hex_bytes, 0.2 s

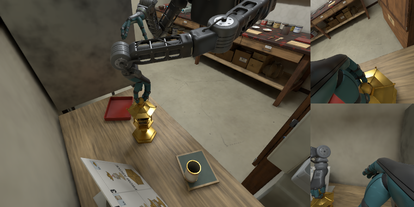R -107 264 821, 11 76 -64, -85 -26 -46, 96, tips 15 -12 123, 21 106 124, 4 106 125, -13 107 122. L -74 437 522, -15 97 -21, -61 -26 -75, 22, tips 14 -27 124, 24 -64 125, 6 -64 125, -10 -40 63. Camera 690, -1 66 75, 100 2 0

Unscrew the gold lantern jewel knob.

8008008008008008000008008008008008008008008008008008008007F17FF8027FD9532C0ED28057DE7F78008008008008008008007FF7DD
